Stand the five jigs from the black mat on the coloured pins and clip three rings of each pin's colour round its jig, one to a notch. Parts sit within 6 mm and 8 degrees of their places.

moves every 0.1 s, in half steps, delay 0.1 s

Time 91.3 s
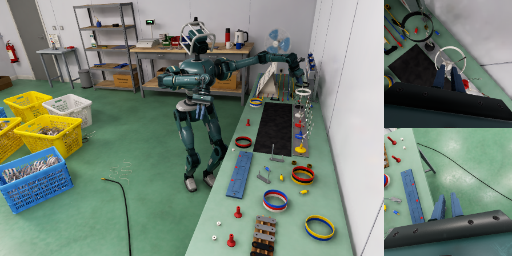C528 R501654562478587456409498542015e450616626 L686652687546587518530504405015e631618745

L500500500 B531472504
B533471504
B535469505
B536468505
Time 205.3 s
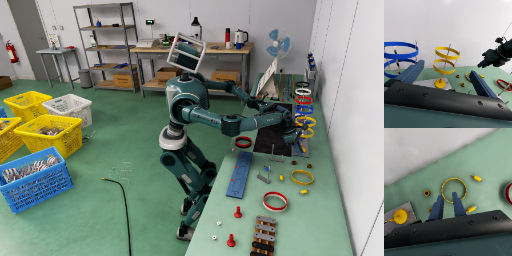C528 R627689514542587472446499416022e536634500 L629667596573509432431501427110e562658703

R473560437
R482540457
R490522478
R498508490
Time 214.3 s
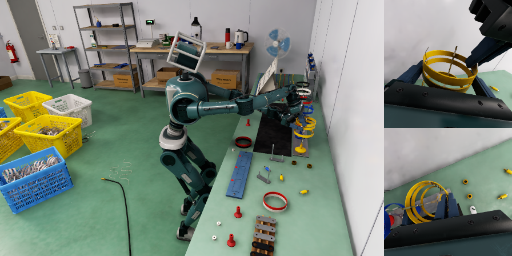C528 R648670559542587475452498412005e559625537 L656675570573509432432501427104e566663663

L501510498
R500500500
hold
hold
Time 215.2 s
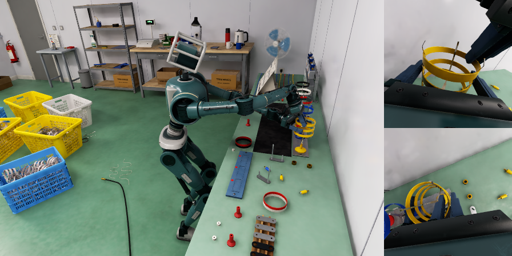C528 R648670559542587475452498413016e558625537 L656677570573509432432501427110e565665662

R500478500 L481500518
R499456502 L464498535
R499436502 L445496550e500502591
R500434500 L436490561e496494605
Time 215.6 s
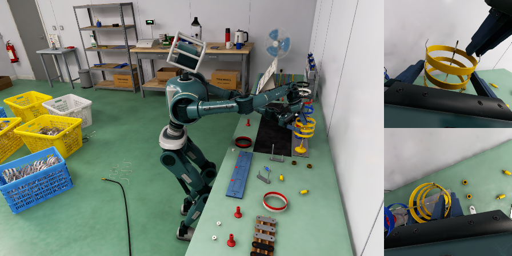C528 R648665559542587475452498413016e558624538 L652677574573509432432501427110e565666669

R500446500 L432480565
R500468500 L435470562
R500486500 L435460562
L441458555
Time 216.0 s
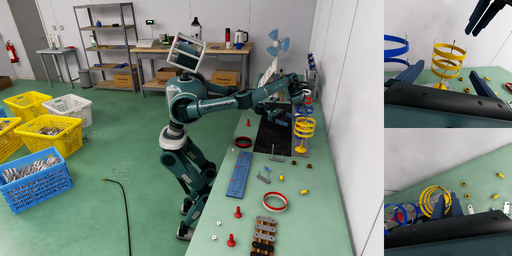C528 R648655559542587475452498412016e558619540 L640674585573509432432501427110e564664690

L456466541
L475480523
L491492511
hold
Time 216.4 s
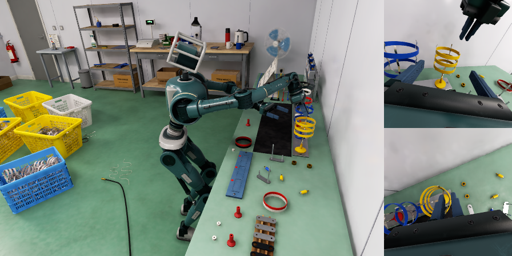C528 R648654559542587475452498412016e558619541 L629667596573509432432501427110e561660703

hold
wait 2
B499500499
B495497490
B487493473
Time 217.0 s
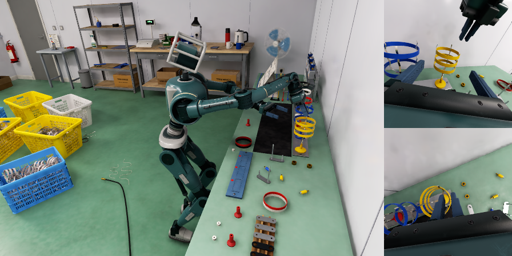C528 R648654559542587475452498413016e558619541 L629667596573509432432501427110e561659703

L497498497 B477488455
B470484442
B468483438
B470485441
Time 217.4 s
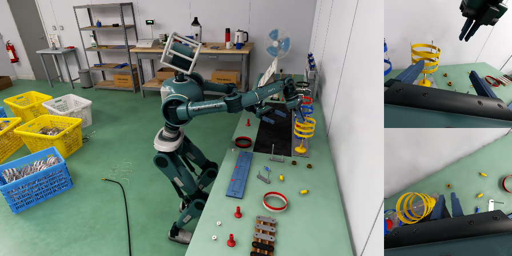C528 R632654536539587470442498419016e540619529 L617666576564509424424501435110e562659689

B476488452
B485492469
hold
hold
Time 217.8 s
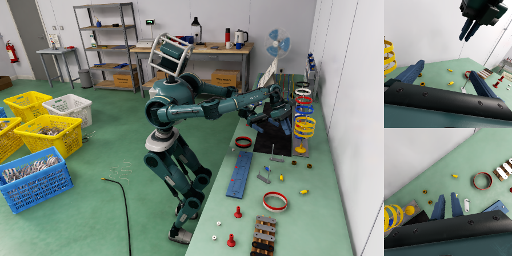C528 R607654511535587466431499428016e516619516 L599666552553509416415501447110e560659672

hold
hold
hold
hold
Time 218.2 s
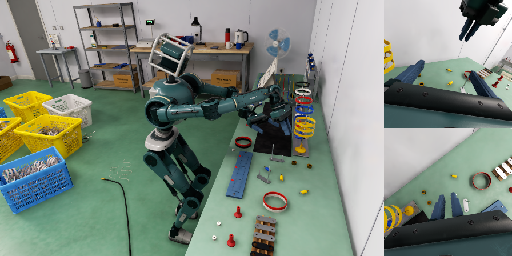C528 R608654511534587465431498428016e517619516 L599666552553509416415501447110e561659672

hold
R491512486500500500507
R481526467500498500500
R468544445
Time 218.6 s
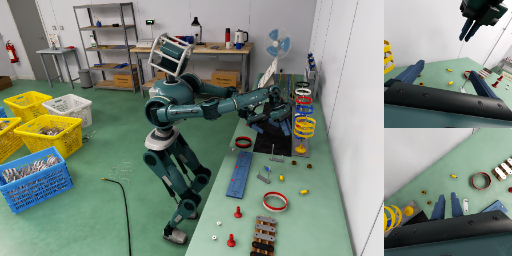C528 R607655510534587465431498428016e516619515 L599666552553509416415501447110e561659672

R459556432501498498500
R454562422501496498500
R454564422e443528431
R454562425500496500500e445524441
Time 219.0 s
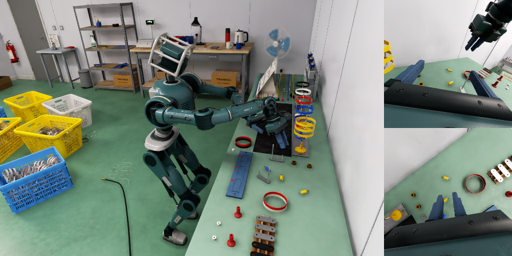C528 R599665497536587466432499426023e507625500 L599666552553509416415501447110e560659672

R454564425
R454564422500498500500
R454564422500496500500
R454562425
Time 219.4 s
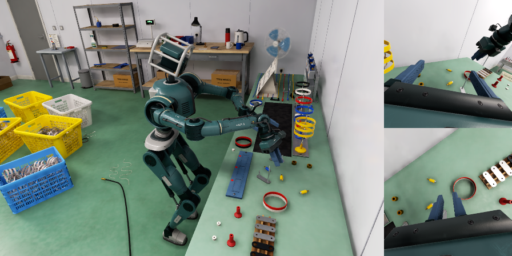C528 R589679481536587467434499425023e495631489 L599666552553509416415501447110e560659672

R454562425500496497500
R453564424e448524471
R456560426500498500500e458518479
R465548443500498500500
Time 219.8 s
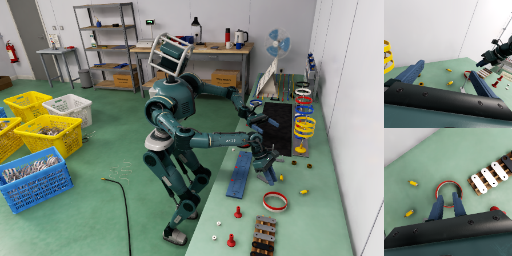C528 R579692465538587468436500423023e484637482 L599666552553509416415501447110e560659672

R475534459
R487518478
R495506490
hold
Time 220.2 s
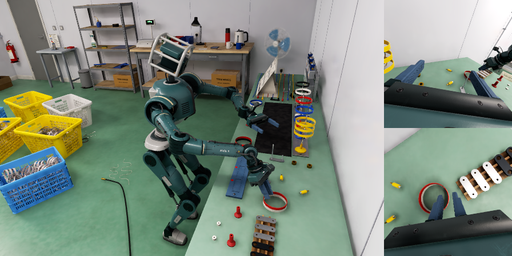C528 R574700456539587468437500423023e479640480 L599666552553509416415501447110e560659672

hold
hold
R503512500
R507528501
R510546501502498501500
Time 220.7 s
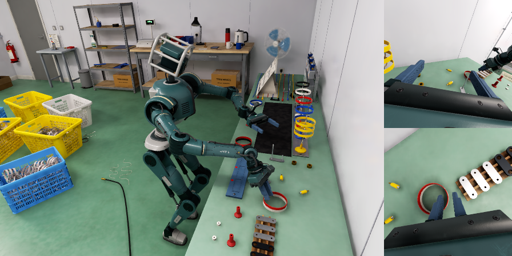C528 R574701456539587468437500423023e479640480 L599666552553509416415501447110e560659672

R513552498
R511550496
R508544497
R507532498
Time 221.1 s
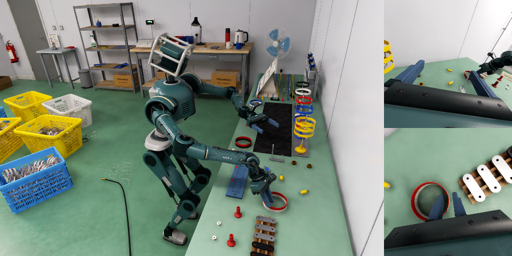C528 R576711455538587469437500422023e483645482 L599666552553509416415501447110e560659672

R504520498
R503508497
hold
hold
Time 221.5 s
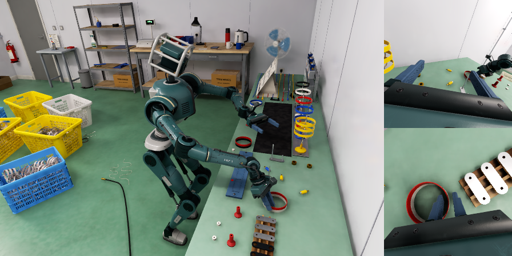C528 R577715455539587469437500422023e485647483 L599666552553509416415501447110e560659672

R500500500500500500478
hold
R500500500
hold
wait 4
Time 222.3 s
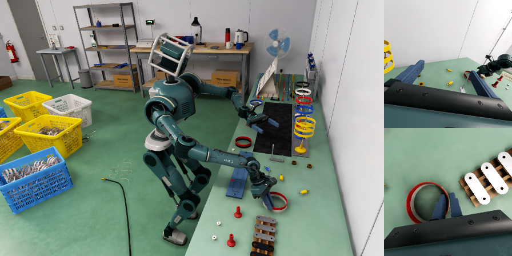C528 R577715455539587469437500422008e485647483 L599666552553509416415501447110e560659672

hold
hold
R499486502 L489498504
R502468504e498480496 L476498506
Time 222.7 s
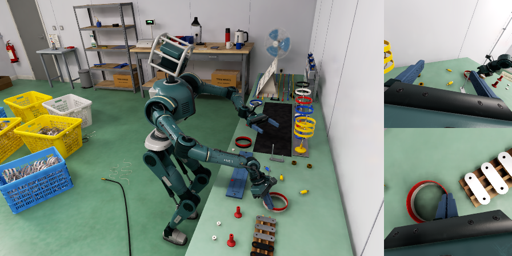C528 R577715455538587469437500422002e485647483 L599666552553509416415501447110e560659672

R502444515500502500500e492470493 L470496510499502502500
R506428529e500466494 L471498509
R509420550500502500500e503464497 L482498505
R514416566500502500500
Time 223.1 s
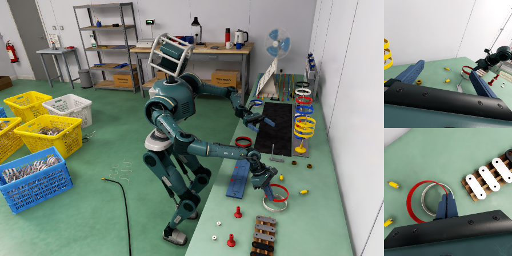C528 R578703459538587469437500423002e484642482 L593666553552509415415500448110e560660675

R515418574500502500500
R516418578500504500500
R516418578
R517418584500502500500e531460519
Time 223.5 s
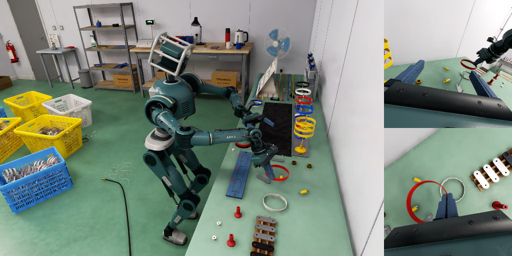C528 R581686475538587468435500424002e486635483 L593666553552509415415500448110e560660675

R517426587500502500500e533460523
R519434591502504501500e542462531
R519442597502504501500
R521446601500504500500
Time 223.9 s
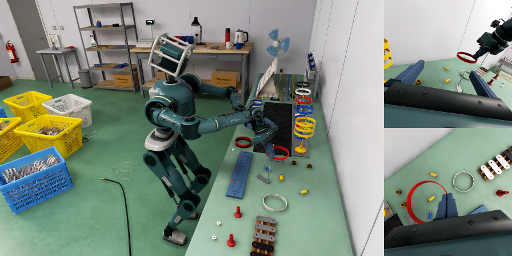C528 R585671493537587467433500426002e492627487 L593666553552509415415500448110e560660675

R521450604500504500500
R521452604500504500500
R521452604500504500500
R519452599e550466565
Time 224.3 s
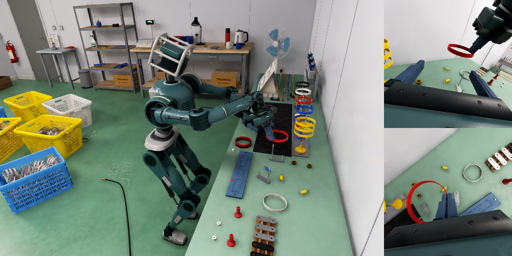C528 R589660515536587466431500428002e503622497 L593666553552509415415500448110e560660675

R515460577500502500500e533468553
R510470552500502500500
R504486525
R503494508
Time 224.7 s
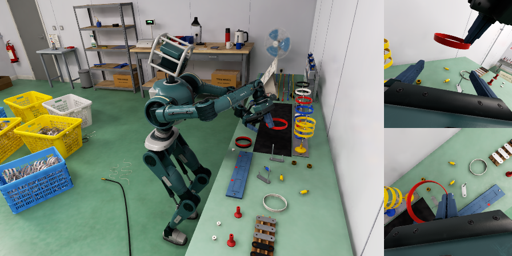C528 R592653529535587465430500429002e510616508 L593666553552509415415500448110e560660675

hold
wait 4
L502500501
hold
hold
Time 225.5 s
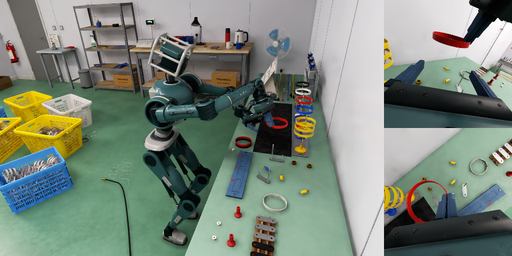C528 R593652530535587465430500429002e511615509 L593666554552509415415500448110e560660675

hold
B501501501
B501504502
B502507503
B504511505
B506515507
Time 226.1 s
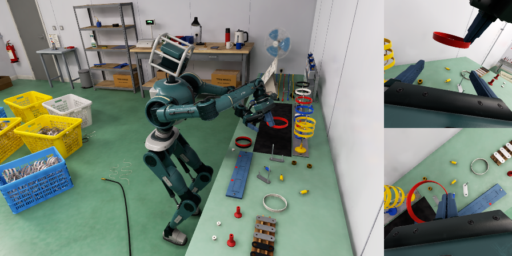C528 R593652531535587466430500428002e512615510 L594666555553509415415500447110e560660677

B507519508
B507522510
B508525511
B509528513
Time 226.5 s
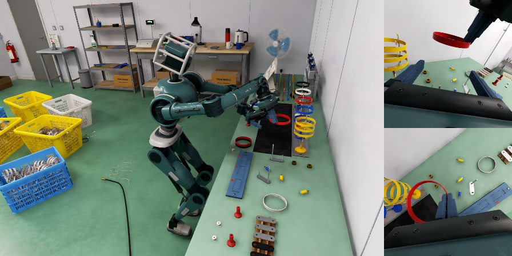C528 R601652541536587467432500427002e520615518 L600666565555509417416500445110e564660685

B511531514
B512534515
B512536516
B512537516
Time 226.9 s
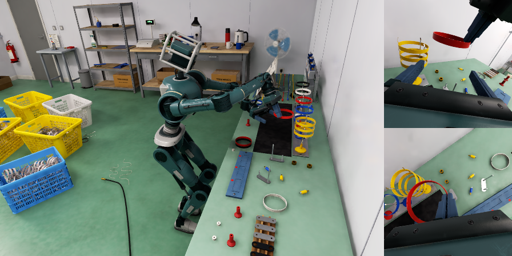C528 R611652557537587468435500424002e532615531 L610666581558509419419500442110e569660700

B513538517
B513539518
B513540518
B513541518
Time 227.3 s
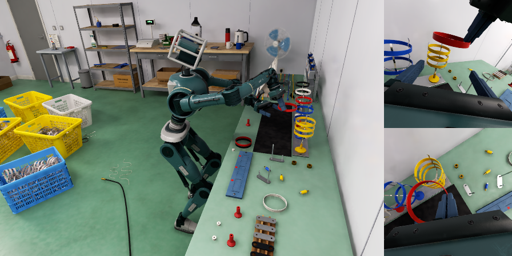C528 R624652578539587470439500421002e545615548 L622666602562509422422500438110e574660719

B514541518
B514540518
B513538518
B512538517
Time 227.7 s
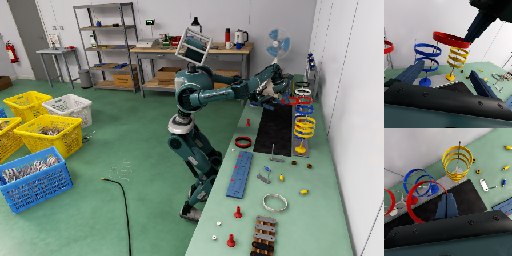C528 R636652602540587472443500418002e559615567 L633666625566509425425500434110e579660739

B512536516
B511534515
B511531514
B510529513
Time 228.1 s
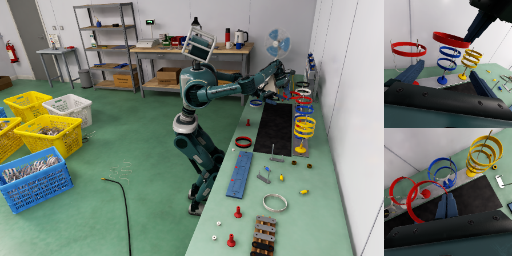C528 R646652623541587474447500415002e571615585 L641666646569509428428500430110e583660758

B509526512
B508523511
B506519509
B505515507
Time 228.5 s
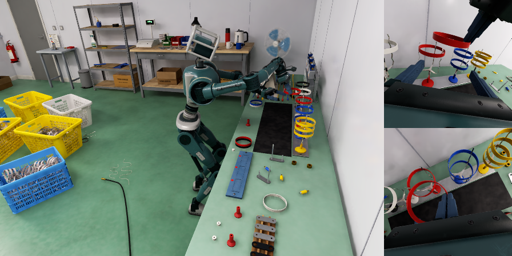C528 R653652639542587475450500413002e579615598 L647666662572509431431500428110e585660771

B504512505
B503508503
B502504502
hold
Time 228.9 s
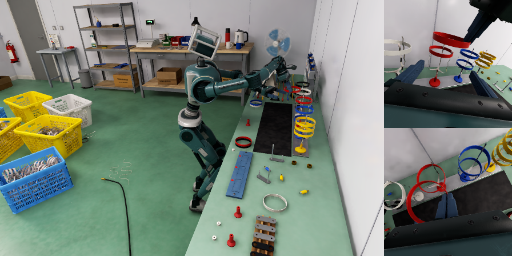C528 R656652646543587476452500413002e583615605 L650666670573509432432500427110e585660778

hold
hold
hold
R519502490 L517502493
